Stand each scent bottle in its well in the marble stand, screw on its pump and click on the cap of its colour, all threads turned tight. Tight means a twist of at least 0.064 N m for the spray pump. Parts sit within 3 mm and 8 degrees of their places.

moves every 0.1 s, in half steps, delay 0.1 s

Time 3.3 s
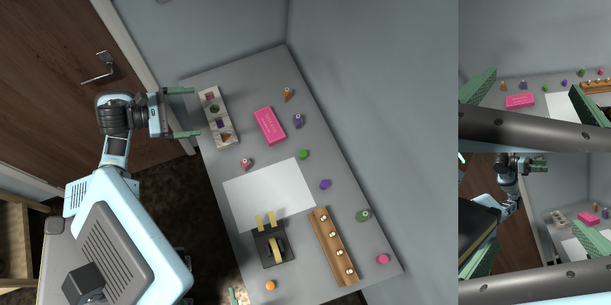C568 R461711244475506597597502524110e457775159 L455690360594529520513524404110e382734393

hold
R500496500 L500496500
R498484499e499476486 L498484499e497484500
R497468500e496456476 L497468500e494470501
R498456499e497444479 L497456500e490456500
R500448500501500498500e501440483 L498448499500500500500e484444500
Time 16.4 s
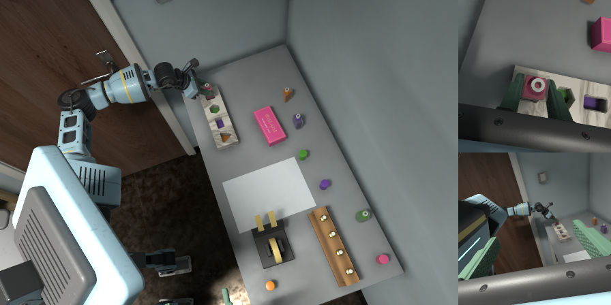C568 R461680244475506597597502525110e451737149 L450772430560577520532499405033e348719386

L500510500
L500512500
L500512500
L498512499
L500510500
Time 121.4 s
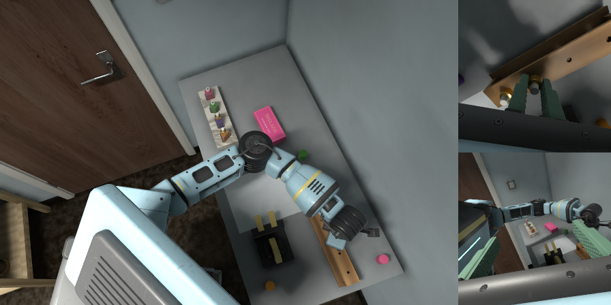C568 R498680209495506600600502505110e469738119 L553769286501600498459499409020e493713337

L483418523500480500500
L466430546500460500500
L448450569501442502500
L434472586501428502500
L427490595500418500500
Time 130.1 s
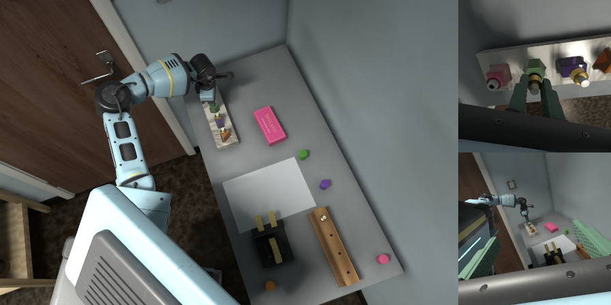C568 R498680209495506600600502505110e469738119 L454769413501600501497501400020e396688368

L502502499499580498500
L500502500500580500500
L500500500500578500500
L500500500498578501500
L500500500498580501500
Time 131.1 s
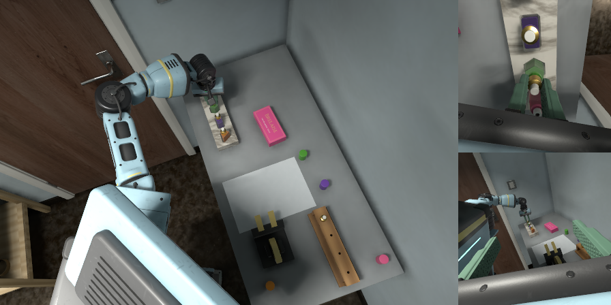C568 R498680209495506600600502505110e469738119 L454769413502600501400502506020e396688368

L502502499499578498500
L502502499497580500500
L502500499498568501500
L502500499500536500500
hold
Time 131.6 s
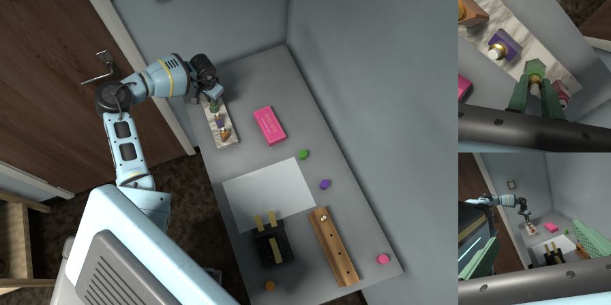C568 R498680209495506600600502505110e469738119 L454769413501600500424501564020e396688368

hold
L503500500499498498510e497510500
L503500500499488498509
L500500500500448500500
L497500500500406500500e504492502
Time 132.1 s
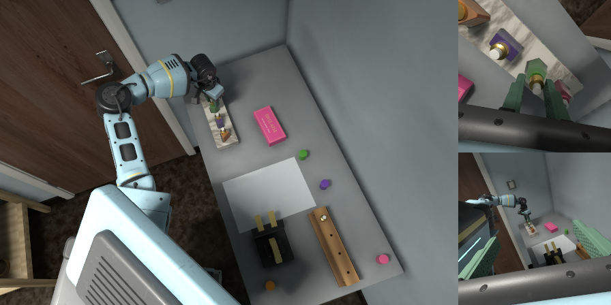C568 R498680209495506600600502505110e469738119 L455769413502600500421501561029e396689368

L498500501500388500500
L500500500500384500500e503492500
L500500500501384502500
L500500500503384500500
L500500500502384499500e503490500
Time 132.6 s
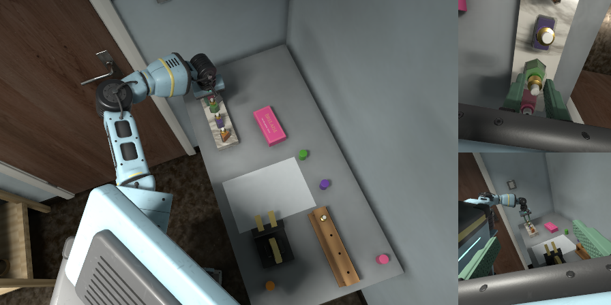C568 R498680209495506600600502505110e469738119 L454769413501600500408501460029e397686368

L499500498500384500500
L498500501500384500500e506490500
L500500500501384502500
L500500500501384502500e507488499
L500500500502386499500
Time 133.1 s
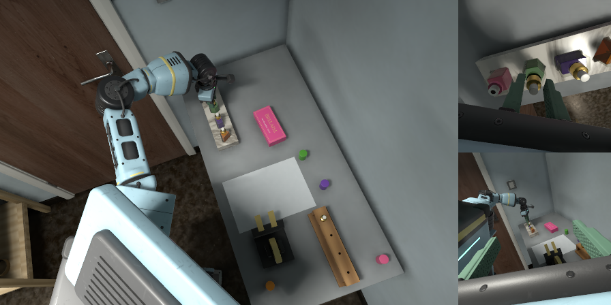C568 R498680209495506600600502505110e468738119 L454769413501600500494500400029e399683368

L500500500502384499500
L497500500501384502500e508488501
L500500500501384502500
L500500500500384500500
L500500500500384500500e510486499
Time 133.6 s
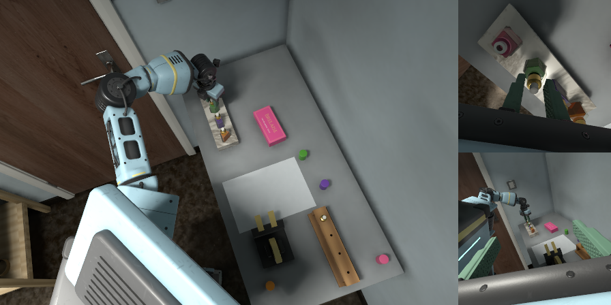C568 R498680209495506600600502505110e469738119 L454770413501600500586499449029e402679368

L500500500501384502500
L500500500501386502500
L500500500502386499500e511484498
L500500500502384499500
L499498498500384500500e514484498
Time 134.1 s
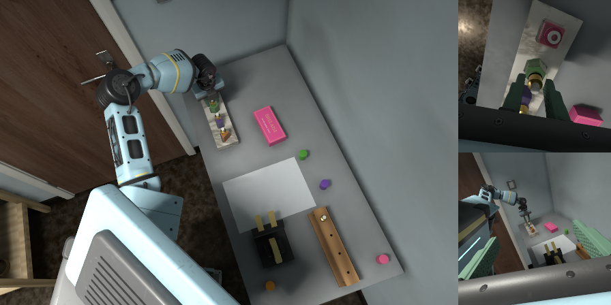C568 R498680209495506600600502505110e469738119 L454770413502600500584498554029e405674368

L500498500501384502500
L500500500501384502500
L500502500500384500500e520484499
L500500500500392500484
L500500500500432500500
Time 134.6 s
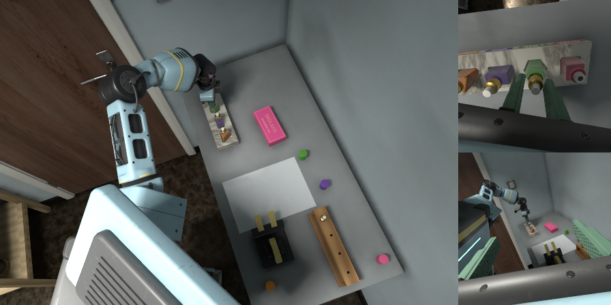C568 R498680209495506600600502505110e469738119 L454770413502600500501500600029e411669367

L500500500500474500500
L500500500500494500500
hold
L500500500500500500500
hold
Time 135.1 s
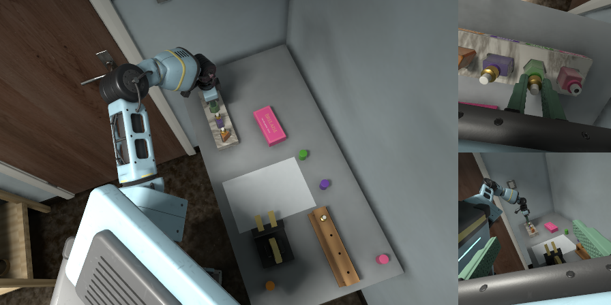C568 R498680209495506600600502505110e469738119 L454770413502600500470500595021e413668367

hold
hold
L500500500500548500490e486512502
L500500500499596498500
L502500499499610498500
L502500499499610498500e479520503
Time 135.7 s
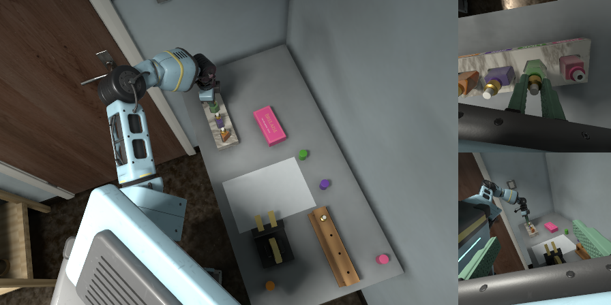C568 R498680209495506600600502505110e469738119 L454770414502600500516500599020e410670367

L502500499500612500500
L500500497498614501500e480520501
L500500497497612500500
L499500498497612500500
L500500500499612498500e482518500
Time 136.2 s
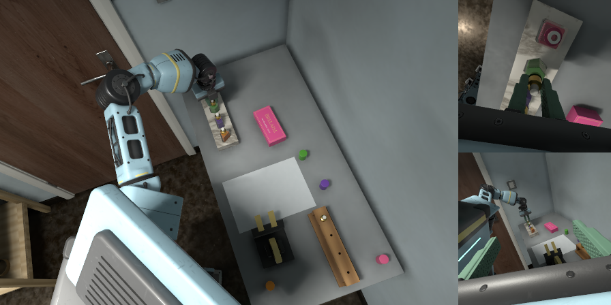C568 R498680209495506600600502505110e469738119 L454770413501600500594499534020e405675368

L500500500499612498500
L500500500499612498500
L502500499500612500500e487516501
L502500499500614500500
L502500499497614500500
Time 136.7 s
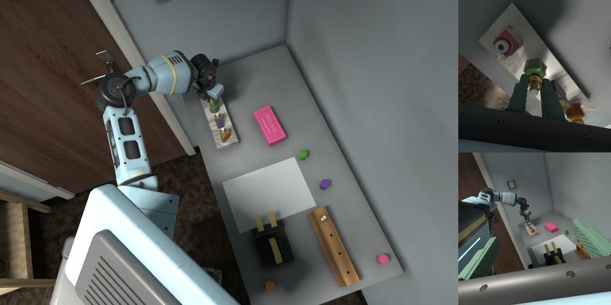C568 R498680209495506600600502505110e469738119 L454770413501600501575500434020e402679368

L500500500497612500500e489518499
L502500499499612498500
L502500499499612498500
L502500499497612500500e493516501
L502500499497612500500
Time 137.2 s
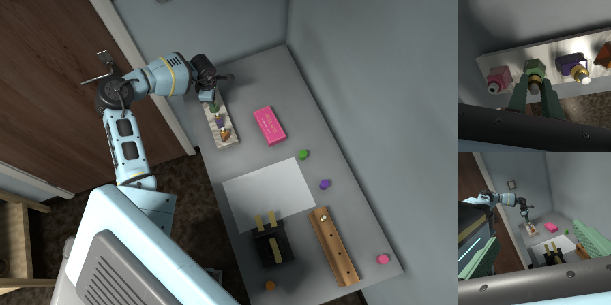C568 R498680209495506600600502505110e469738119 L454770413501600501478501402020e399682368

L502500499499612498500
L500500500499614498500e492514499
L500500500498614501500
L500500500498612501500e494514500
L502500499499612498500
